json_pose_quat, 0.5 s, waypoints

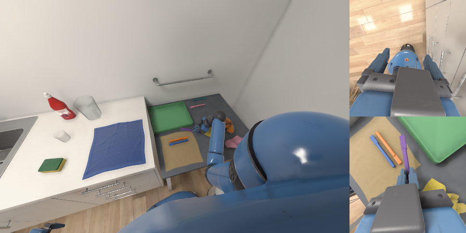R 469 -368 857, 34 43 -84, 79 -61 0, 11. L 251 515 804, 0 0 -100, 85 -53 0, 94. Base. Head -25 50. Camera 100 -32 1578, 58 -27 -77, -42 -91 0
{"right": {"position": [0.469, -0.368, 0.857], "rotation": [0.123, -0.861, -0.422, -0.257], "gripper": 0.011}, "left": {"position": [0.251, 0.515, 0.804], "rotation": [0.000, -0.875, -0.485, 0.000], "gripper": 0.094}, "base": [0.000, 0.000, 0.000], "head": [-0.435, 0.871]}

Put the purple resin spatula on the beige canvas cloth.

{"right": {"position": [0.441, -0.293, 0.829], "rotation": [0.166, -0.778, -0.560, -0.230], "gripper": 0.008}, "head": [-0.432, 0.873]}
